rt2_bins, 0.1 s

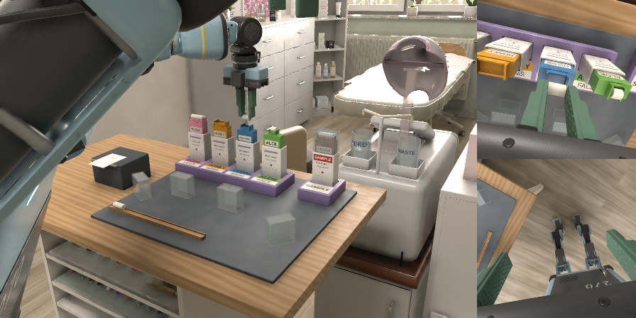R 431 33 506, 0 0 -100, 0 -100 0, 110. L 494 679 199, 0 0 -100, 72 -70 0, 21. Base. Camera 288 -479 534, 14 92 -37, 99 -17 -4

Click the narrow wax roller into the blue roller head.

0 128 128 128 128 128 128 0 128 128 126 128 128 128 232 128 128 128
